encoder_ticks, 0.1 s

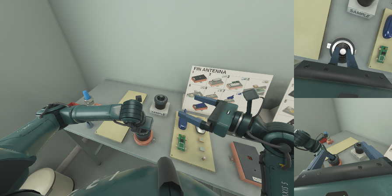R joints 5 22 3 144 -115 69 -17, 391 -103 265, 58 79 -19, 81 -59 1, 110. L joints 61 33 -75 130 -133 100 78, 382 80 103, 39 -5 -92, -13 -99 0, 23. Torso joints 442. Base. Camera 113 14 519, 75 12 -65, 16 -99 0
2107,2294,2077,3683,745,2830,1858,110,2737,2428,1197,3528,529,3188,2941,23,442,0,0,2048

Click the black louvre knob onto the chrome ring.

2106,2294,2077,3683,745,2830,1858,110,2815,2427,1194,3555,610,3209,2984,60,442,0,0,2048
